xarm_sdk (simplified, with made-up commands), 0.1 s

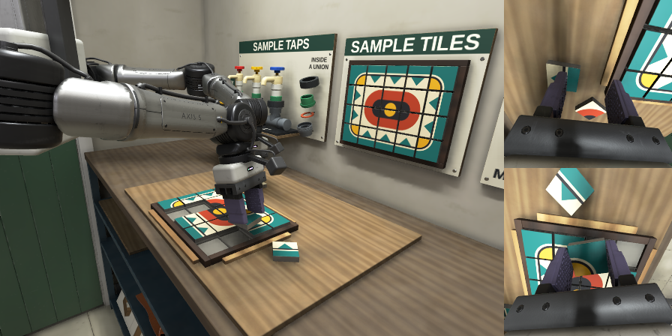R 569 -300 81, 19 -16 -97, -61 -79 1, 47. L 578 -32 63, -1 -1 -100, -84 -55 1, 54. Base. Camera 556 -833 352, 4 95 -32, 100 -3 2
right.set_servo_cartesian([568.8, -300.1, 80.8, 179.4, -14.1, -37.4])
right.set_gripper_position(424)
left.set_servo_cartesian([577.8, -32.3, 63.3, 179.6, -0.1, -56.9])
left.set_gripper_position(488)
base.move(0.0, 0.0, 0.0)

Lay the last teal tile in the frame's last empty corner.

right.set_servo_cartesian([522.4, -324.2, 73.0, 179.6, -15.5, -51.0])
right.set_gripper_position(352)
left.set_servo_cartesian([594.6, -7.3, 57.0, 179.6, -0.2, -57.4])
base.move(0.1, 0.0, 0.0)
